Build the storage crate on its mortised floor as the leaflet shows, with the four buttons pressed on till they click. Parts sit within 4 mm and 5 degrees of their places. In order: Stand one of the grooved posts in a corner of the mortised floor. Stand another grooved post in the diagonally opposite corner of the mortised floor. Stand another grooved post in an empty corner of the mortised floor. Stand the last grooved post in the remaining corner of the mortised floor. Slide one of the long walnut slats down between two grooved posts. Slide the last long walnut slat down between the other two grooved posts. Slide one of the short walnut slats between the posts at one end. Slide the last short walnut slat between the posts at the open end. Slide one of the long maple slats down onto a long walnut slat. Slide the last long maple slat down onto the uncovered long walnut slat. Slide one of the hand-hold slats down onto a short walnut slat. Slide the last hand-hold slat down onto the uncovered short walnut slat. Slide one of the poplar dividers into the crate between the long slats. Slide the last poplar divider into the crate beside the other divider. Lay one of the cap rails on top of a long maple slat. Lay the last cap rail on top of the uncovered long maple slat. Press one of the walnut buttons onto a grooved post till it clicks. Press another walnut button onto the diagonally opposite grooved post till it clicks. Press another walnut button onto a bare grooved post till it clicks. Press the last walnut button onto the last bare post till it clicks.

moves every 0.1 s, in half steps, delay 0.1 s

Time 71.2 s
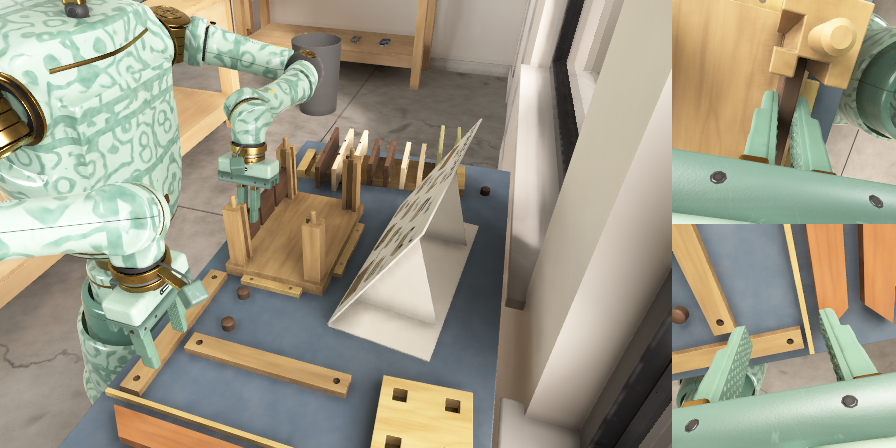C537 R439635358500600500469500405056e371569334 L453648448494598479405500530011e478598529

L499522502
L499518502
L500512500
hold
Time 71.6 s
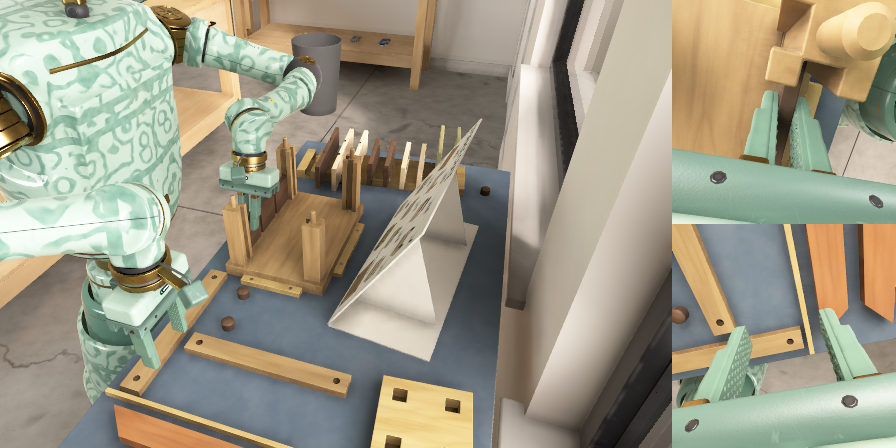C537 R439635358500600500469500405056e371569334 L453652448494598479405500530011e477602529

hold
hold
L499502502500500500516
hold
hold
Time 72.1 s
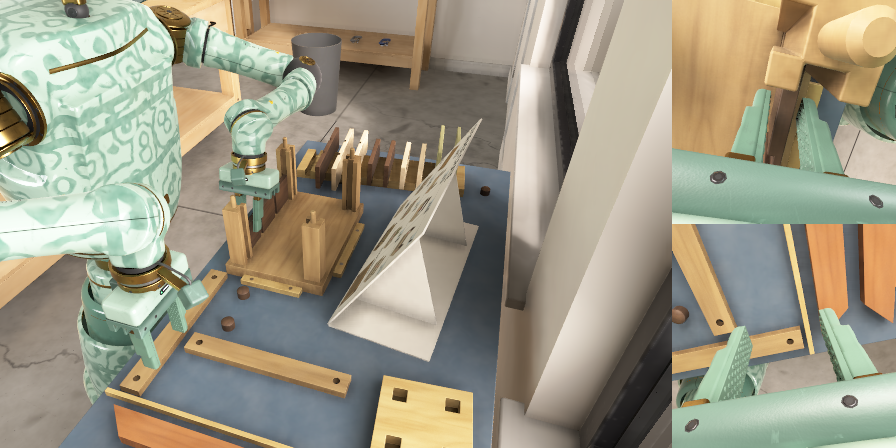C537 R439635358500600500469500405056e371569334 L453653448494598480405500530027e477602529

L500498500
L500490500
L500476500
L501458503500496500500
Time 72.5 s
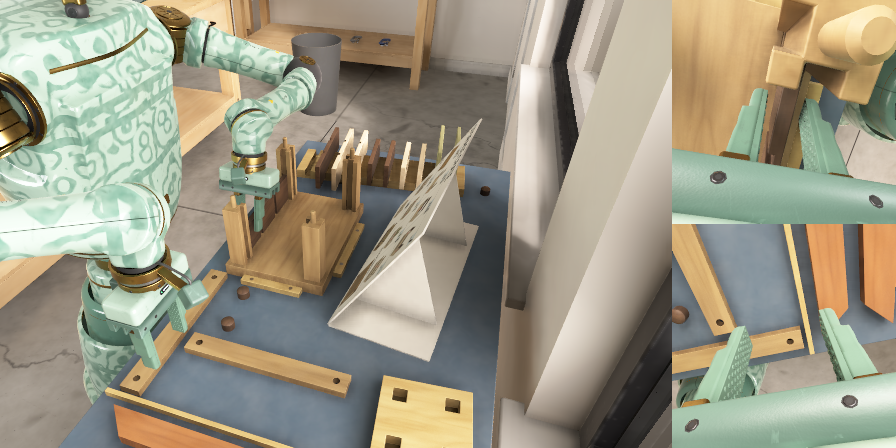C537 R439635358500600500469500405056e371569334 L453652448494598479405500530027e477602529

L506444506498488499500
L519436522500472500500
L538434547500452500500
L553440569500436500500
